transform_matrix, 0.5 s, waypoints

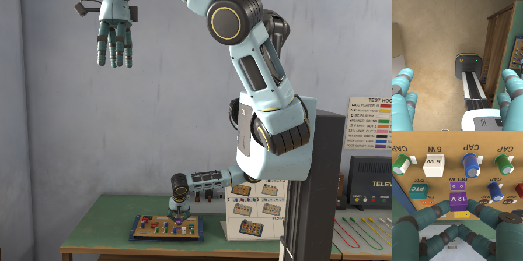R 306 -405 82, 0 -52 -86, 100 -1 1, 14, tips 18 -14 129, 19 17 130, -19 5 126, -19 -4 126. L 460 182 730, 0 0 -100, 0 -100 0, 112, tips 19 66 131, 19 -66 131, -19 -66 131, -19 66 131. Base. Camera 308 956 702, -5 -98 -17, -100 4 3
right matrix: 0.018 1.000 0.001 0.306 0.856 -0.015 -0.517 -0.405 -0.517 0.011 -0.856 0.082; gripper: 0.014; thumb: 0.018 -0.014 0.129; index: 0.019 0.017 0.130; middle: -0.019 0.005 0.126; ring: -0.019 -0.004 0.126
left matrix: 1.000 0.001 -0.002 0.460 0.001 -1.000 0.000 0.182 -0.002 0.000 -1.000 0.730; gripper: 0.112; thumb: 0.019 0.066 0.131; index: 0.019 -0.066 0.131; middle: -0.019 -0.066 0.131; ring: -0.019 0.066 0.131
base: 0.000 0.000 0.000

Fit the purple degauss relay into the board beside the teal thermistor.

right matrix: 0.015 1.000 0.019 0.306 0.854 -0.003 -0.520 -0.409 -0.519 0.024 -0.854 0.060; gripper: 0.000; thumb: 0.019 0.019 0.108; index: 0.020 -0.032 0.087; middle: -0.019 -0.030 0.096; ring: -0.019 0.030 0.096
left matrix: 1.000 0.001 -0.001 0.460 0.001 -1.000 0.001 0.181 -0.001 -0.001 -1.000 0.730
